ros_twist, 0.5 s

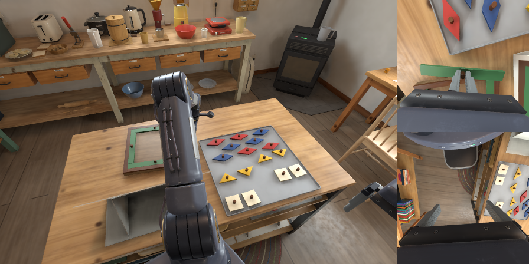R 377 3 398, 0 0 -100, 0 100 0, 110. L 294 663 93, 0 -1 -100, -55 -84 1, 12. Base. Head 62 46. Camera 10 72 802, 33 61 -72, 88 -47 0

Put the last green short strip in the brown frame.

right_twist: {linear: {x: 0.000, y: 0.001, z: 0.000}, angular: {x: 0.00, y: 0.00, z: 0.00}}
right_gripper: {position: 0.110}
left_twist: {linear: {x: -0.117, y: 0.108, z: -0.045}, angular: {x: 0.01, y: 0.00, z: 0.45}}
left_gripper: {position: 0.008}
cmd_vel: {linear: {x: 0.000, y: 0.000}, angular: {z: 0.000}}
head: {pan: 0.00, tilt: 0.00}
